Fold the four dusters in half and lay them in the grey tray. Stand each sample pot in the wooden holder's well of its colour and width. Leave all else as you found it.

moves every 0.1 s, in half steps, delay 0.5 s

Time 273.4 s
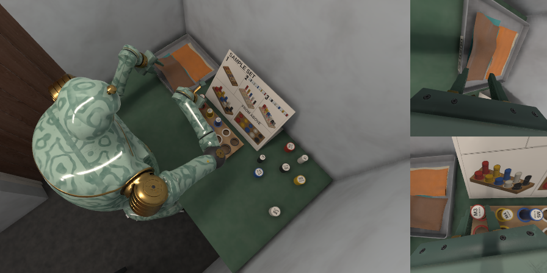C570 R493768401536582544578500437029e506729311 L439760439543585530569447550045e377761385

R501508498
R500508500
R500506500
R498504499
R498502499
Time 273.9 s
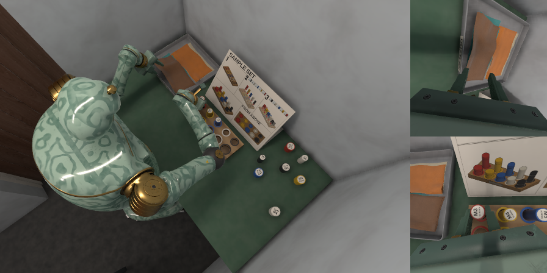C570 R493772401536582544578500437029e505731311 L439760439543585530569447550045e377761385

hold
hold
hold
R501500498
R501502496
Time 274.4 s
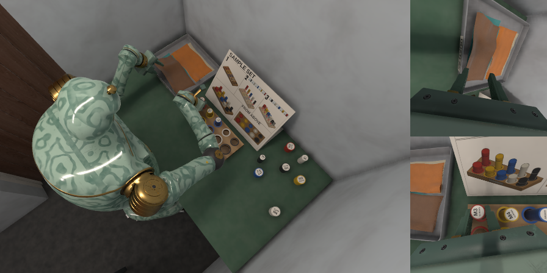C570 R493774401536582544578500437029e505731310 L439760439543585530569447550045e377761385

R500504496
R499506497
R498506499
R500508500
R500508500
R500508500
R498508499
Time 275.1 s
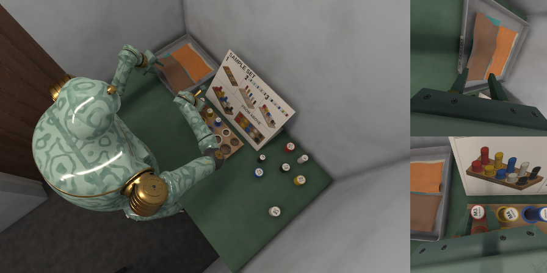C570 R493774400536582545578500437029e505732310 L439760439543585530569447550045e377761385

R499508497
R499508497
R500508500
R500508500
R500498500
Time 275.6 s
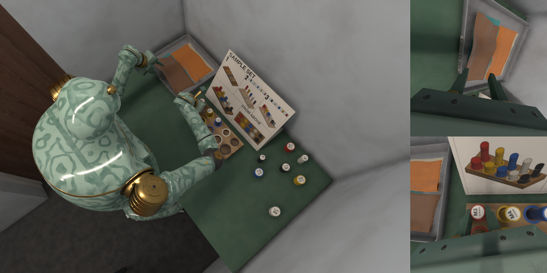C570 R493777401536582544578500437029e504732310 L439760439543585530569447550045e377761385

hold
hold
hold
hold
hold
